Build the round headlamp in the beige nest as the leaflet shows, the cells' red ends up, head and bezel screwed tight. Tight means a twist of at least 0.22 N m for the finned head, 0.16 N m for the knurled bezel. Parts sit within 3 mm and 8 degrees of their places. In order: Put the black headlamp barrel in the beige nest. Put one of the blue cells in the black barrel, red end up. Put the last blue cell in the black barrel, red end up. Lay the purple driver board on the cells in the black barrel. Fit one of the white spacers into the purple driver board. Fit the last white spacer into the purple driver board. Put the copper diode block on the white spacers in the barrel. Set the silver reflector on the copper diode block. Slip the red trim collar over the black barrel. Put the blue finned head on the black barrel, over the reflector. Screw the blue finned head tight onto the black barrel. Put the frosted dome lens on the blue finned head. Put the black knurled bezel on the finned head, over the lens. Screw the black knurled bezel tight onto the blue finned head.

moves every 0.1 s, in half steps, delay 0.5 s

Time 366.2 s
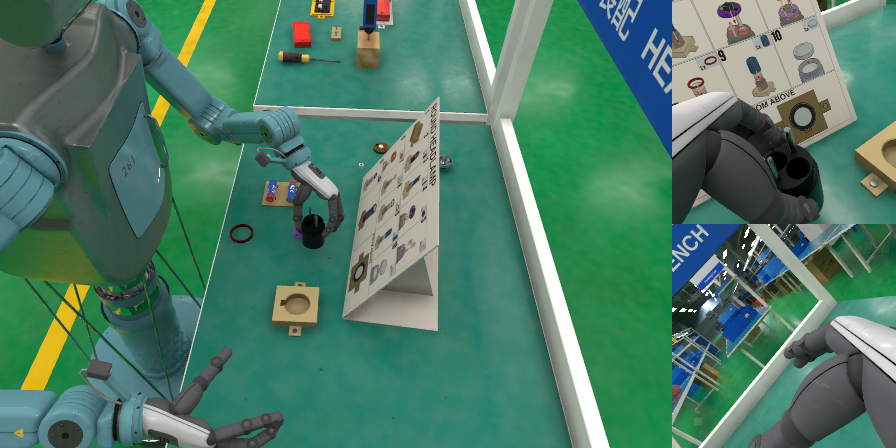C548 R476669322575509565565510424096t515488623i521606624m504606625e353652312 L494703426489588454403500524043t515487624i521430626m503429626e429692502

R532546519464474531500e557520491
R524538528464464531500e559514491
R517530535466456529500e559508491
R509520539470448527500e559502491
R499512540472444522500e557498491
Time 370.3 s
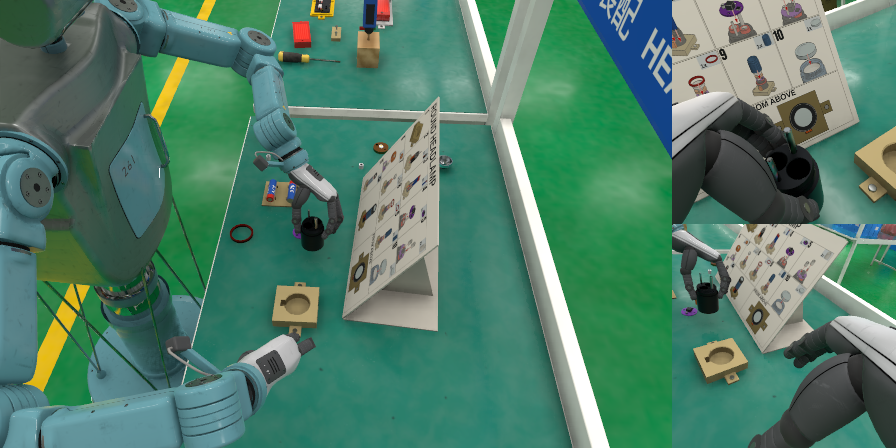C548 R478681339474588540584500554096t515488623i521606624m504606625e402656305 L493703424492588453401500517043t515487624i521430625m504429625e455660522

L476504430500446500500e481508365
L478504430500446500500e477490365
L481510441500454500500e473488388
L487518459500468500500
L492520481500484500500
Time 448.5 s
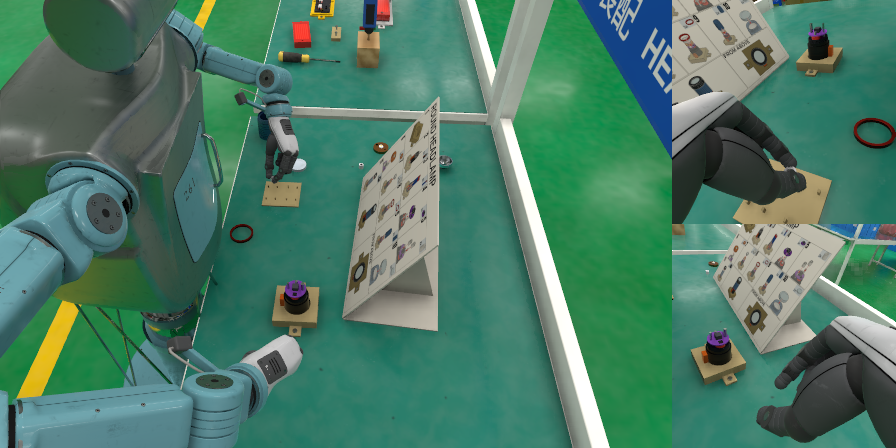C548 R478680339475588540585500553012t516528624i515566625m506543574e412605286 L467709473465588467430499571000t515462625i516441625m507456567e405665540

L522478388500522498500e601550396
L522478388498522498500e597534393
L522478388498520500500e591520391
L522478390500520500500e583508392
L522478392500520498500e574496391
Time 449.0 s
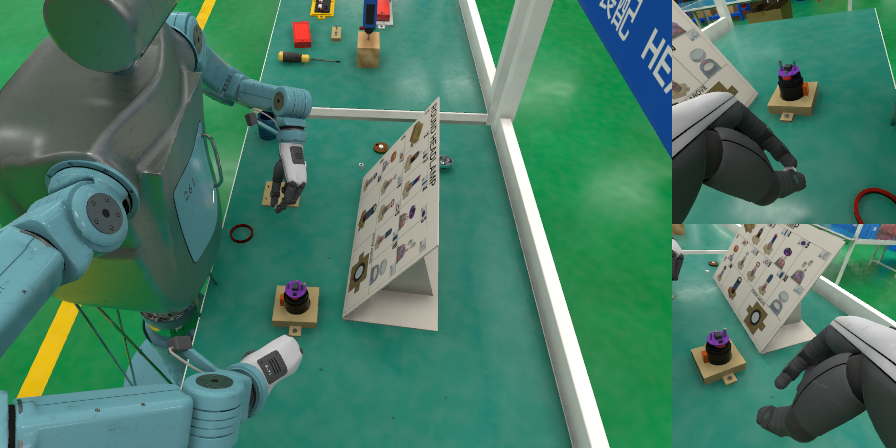C548 R478680339475588540585500553012t516528624i515566625m506543574e412605286 L473703441459588474446499584000t515461624i516441626m507455564e433682528

L521480396498520498500e572478407
L517484400498518500500e578458431
L515494418500514500500e566456452
L513508445500510500500
L507514469498506500500
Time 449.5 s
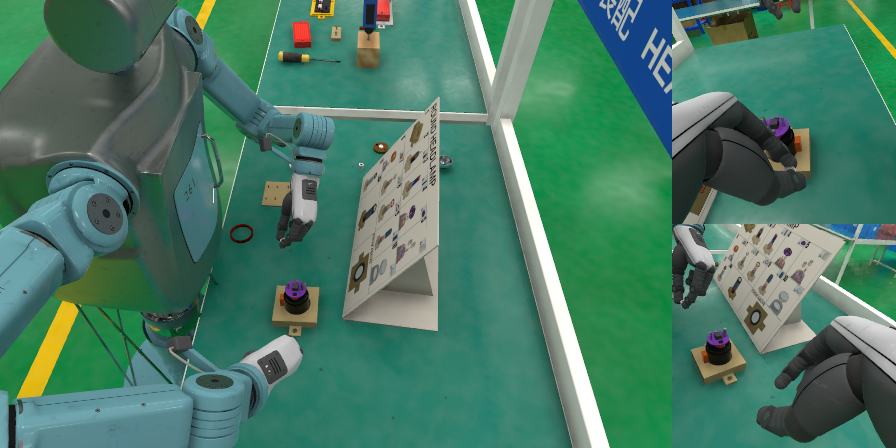C548 R478680339475588540585500553012t516528624i515566625m506543574e412605286 L478697412455588483464499593000t515461624i516441626m507455564e458690500

hold
hold
hold
hold
L500502500498500504500
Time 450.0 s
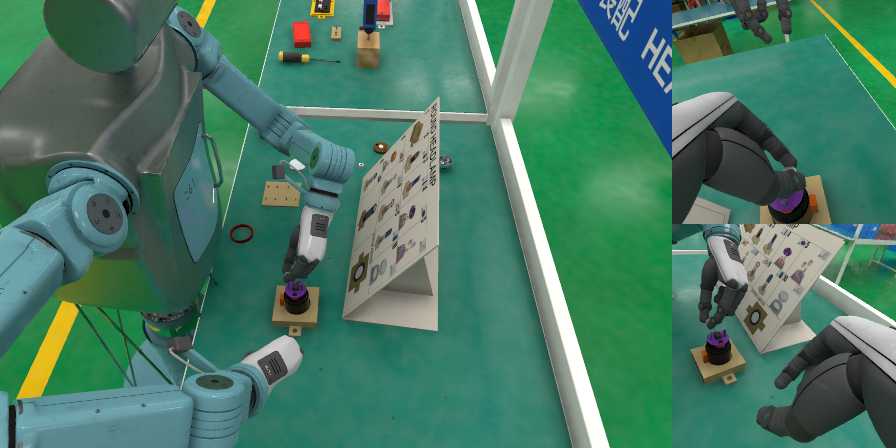C548 R478680339475588540585500553012t516528624i515566625m506543574e412605286 L482696391453588490478499597000t515461624i516441626m507455564e475682481

L500502502497500508500
L500500504497500510500
L498500504497500508500
hold
L500500502500500502500t502492498m500500499
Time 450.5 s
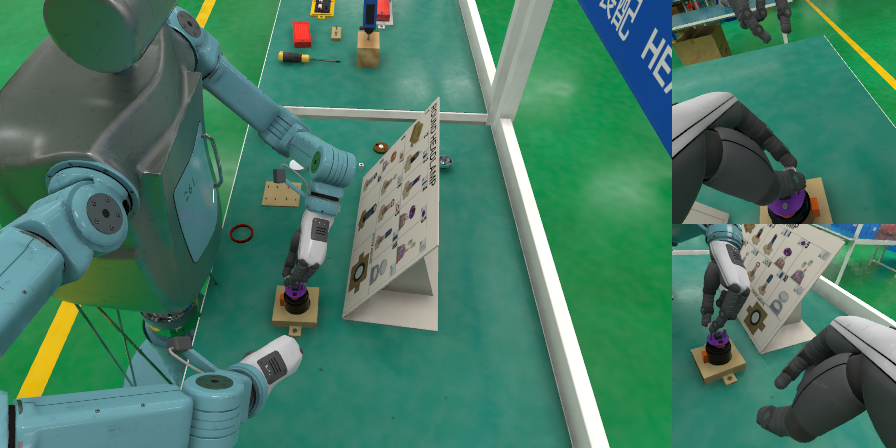C548 R478680339475588540585500553012t516528624i515566625m506543574e412605286 L482697391453588490478500598000t515461624i516441626m507455564e475682480

hold
hold
hold
L500500498501500494500
L498500498503500490500
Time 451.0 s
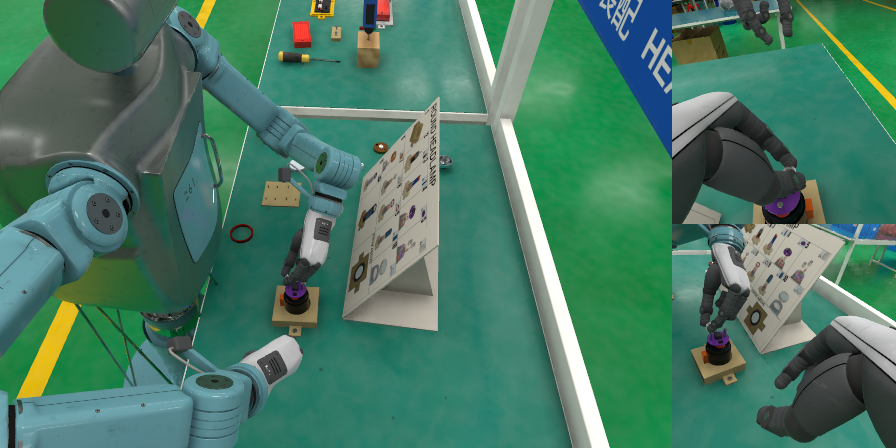C548 R478680339475588541585500553012t516528624i515566625m506543574e412605286 L482697391447584488478501598000t515461624i516441626m507455564e474683481

L498498498503500488500
L498498500503500488500
hold
hold
hold
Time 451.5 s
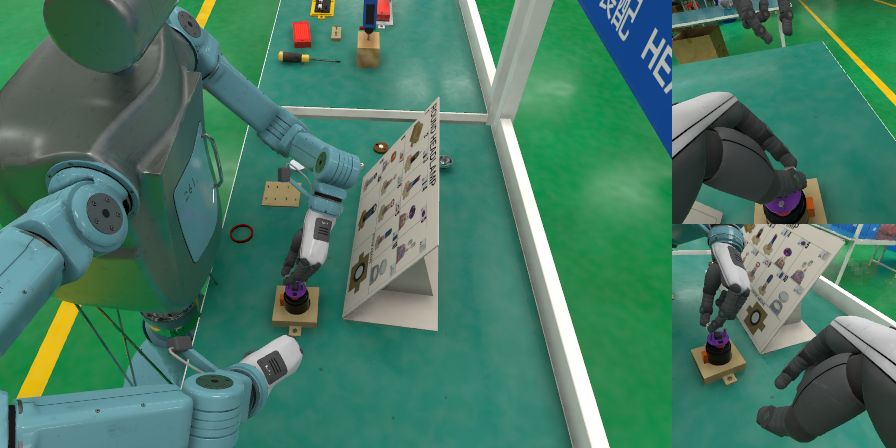C548 R478680339475588540585500553012t516528624i515566625m506543574e412605286 L482697391449585489478500598000t516461625i516441626m507455563e474683481

L500508500498500500500
L500516502496500502500
L498522502
L500522500
L500522500
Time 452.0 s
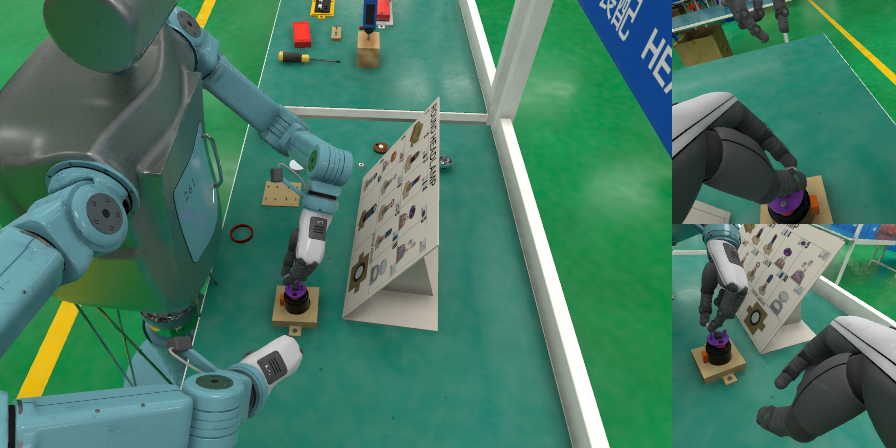C548 R478680339475588540585500553012t516528624i515566625m506543574e412605286 L482697391455589490478500598000t516461625i516441626m507455563e475682481

L500520500
L500514500
hold
hold
hold
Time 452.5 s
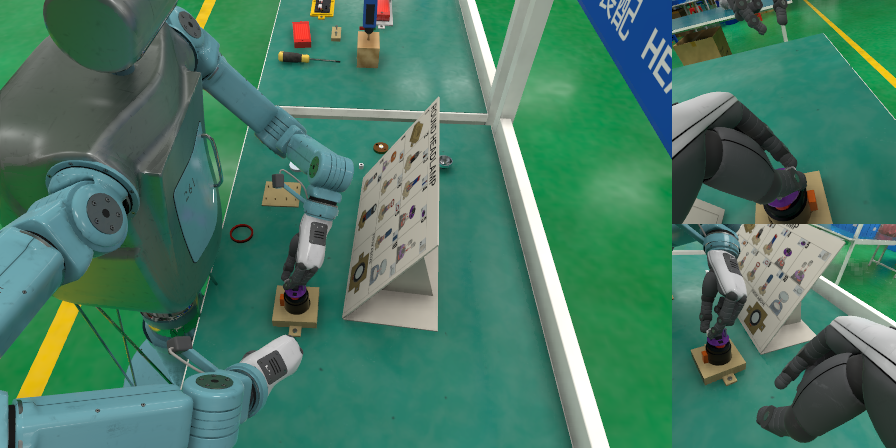C548 R478680339475588540585500553012t516528624i515566625m506543574e412605286 L482701391454588488478501598000t516461625i516441626m507455563e473684482

L500500500500498500500t500496499i500504499
Lt499500500i500501500
Lt500501500i500499500
Lt500502500i500498500
Lt501502500i500498500
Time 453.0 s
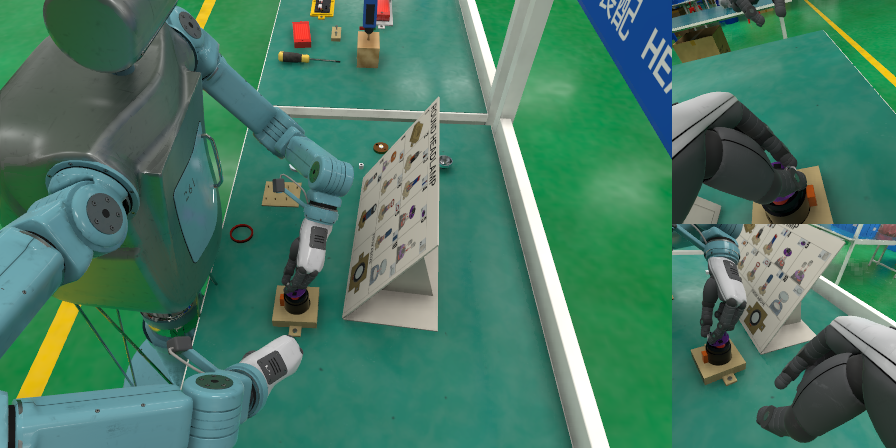C548 R478680339475588540585500553012t516528624i515566625m506543574e412605286 L482704391454588488478501598000t516461625i516441626m507455563e472685482

Lt501503500i500497500
Lt500509500i500493500m500501504
L500496502t499514499i499488499
L503476508500498500500i499491499m500501508
L506456518500492500500m500501507
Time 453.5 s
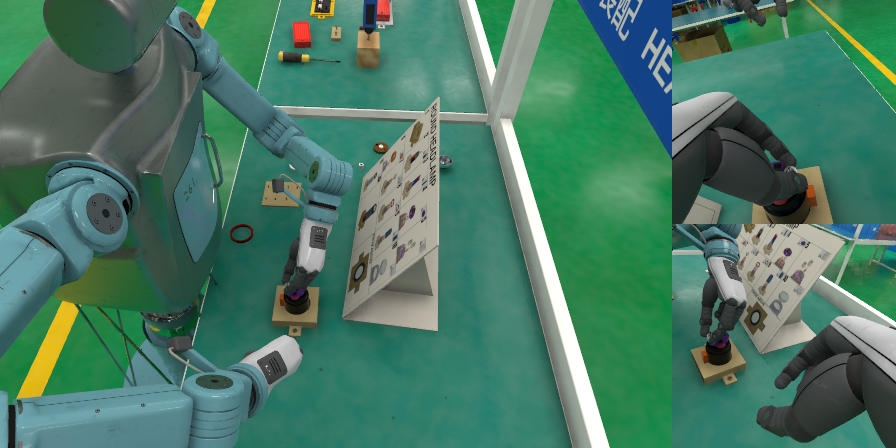C548 R478680339475588540585500553012t516528624i515566625m506543574e412605286 L482704391454588488477501597002t516464625i516439626m507455563e471685482

L514452547500480500500m499500506
L521460576500466500500m499500504
L527472598500458500500
L528484608500454502500
L530496610500452502500
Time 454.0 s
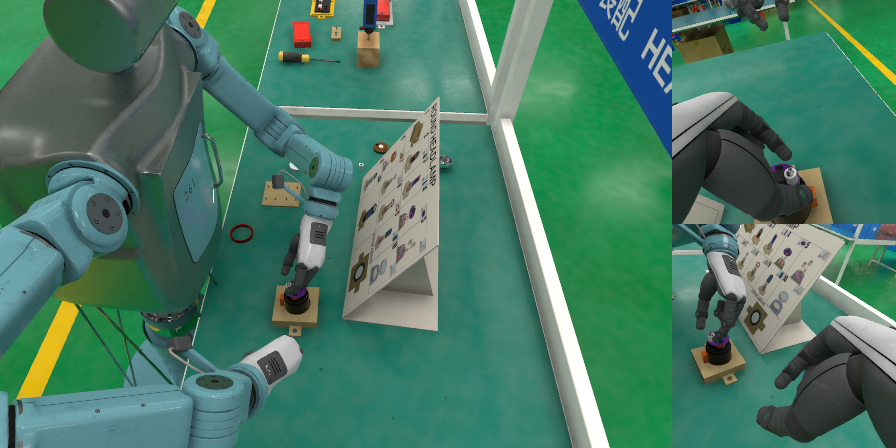C548 R478680339475588541585500553012t516528624i515566625m506543574e412605286 L482700392454588487476501597019t516477624i515428625m507457569e472685483

L530506610500452502500
L530514610502452500500
L530518610502452500500
L530522608500452500500e415478576
L528524608500452502500e414474566
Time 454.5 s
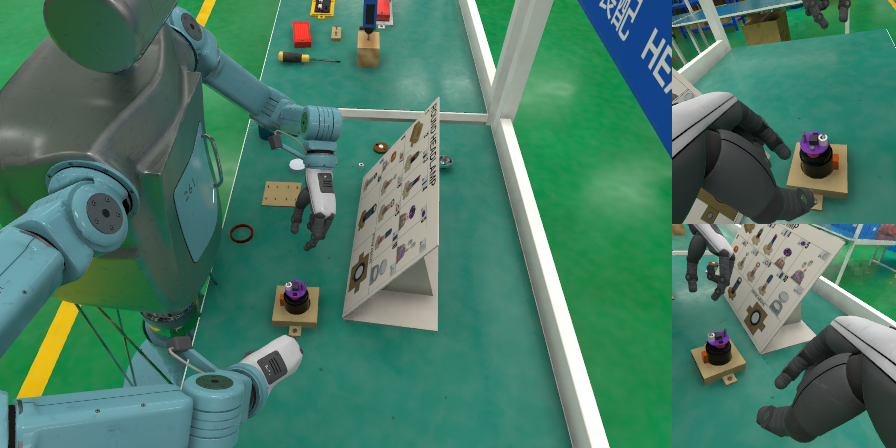C548 R478680339475588541585500553012t516528624i515566625m506543574e412605286 L489692414461588473445502583021t515478624i515427625m506457574e467684502

L528526606500452502500
L528526606500452500500
L530526606502452500500
L530526606502454500500
L528526606500454500500
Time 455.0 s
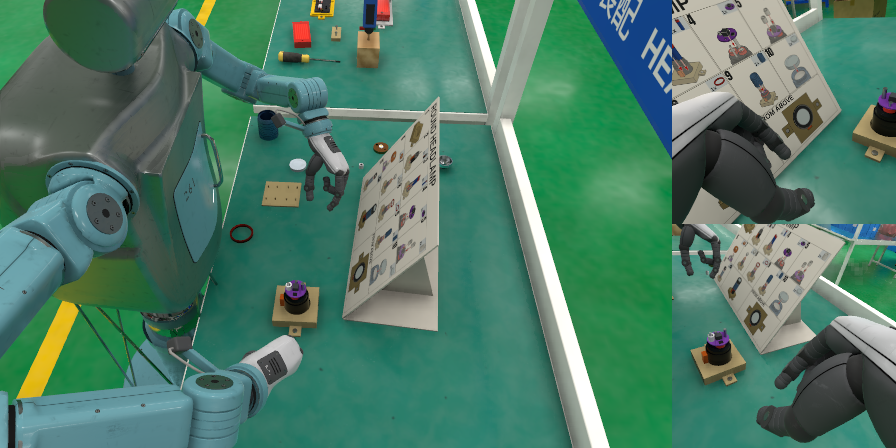C548 R478680339475588541585500553012t516528624i515566625m506543574e411605286 L497696443476588458414501551022t515478624i515427625m506457574e446680526

L528526606500452500500e442498501
L527526604502452500500
L529528604502452502500
L529528604500452502500
L527528598500454500500
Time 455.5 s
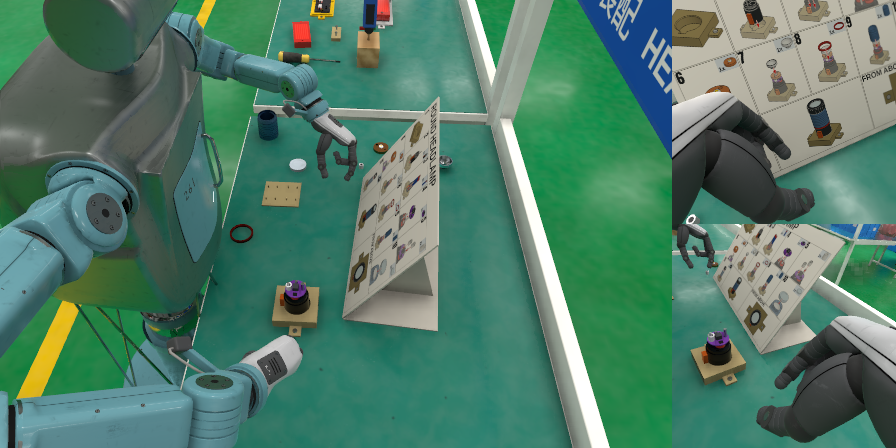C548 R478680339475588541585500553012t516528624i515566625m506543574e412605286 L506703470495588452401501511022t515478624i515427625m506457574e427671539

L525528572502462500500
L522526540502474500500
L514516517500486500500
hold
hold
